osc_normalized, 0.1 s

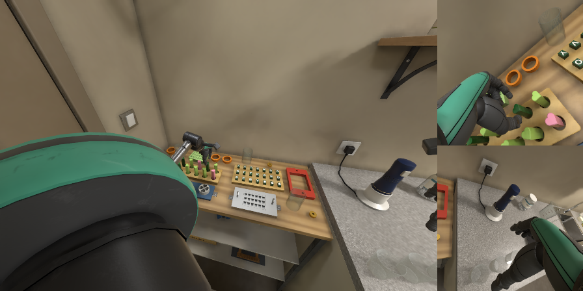R 562 -92 300, 0 0 -100, 100 0 0, 96, tips 15 -12 123, 21 106 124, 4 106 125, -13 107 122, -28 104 102. L 395 581 96, 0 0 -100, -85 -53 -1, 22, tips 15 -21 125, 15 -73 126, 6 -44 75, -10 -40 66, -21 -39 59. Base. Head 51 34. Camera 59 69 612, 52 64 -57, 78 -63 -1

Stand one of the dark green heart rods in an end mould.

[0.000, 0.000, 0.000, 0.000, 0.000, 0.000, -1.00, 0.000, 0.000, 0.000, 0.000, 0.000, 0.000, 0.000, 0.000, 0.000, 0.000, 0.000, 0.000, 0.000, 0.000, 0.000, -0.001, -0.004, -0.029, 0.000, 0.000, 0.000, 0.67, 0.000, 0.000, 0.000, 0.000, 0.009, 0.000, 0.000, 0.000, 0.000, 0.000, 0.000, 0.000, 0.000, 0.000, 0.000, 0.000, 0.000, 0.000, 0.000, 0.000]
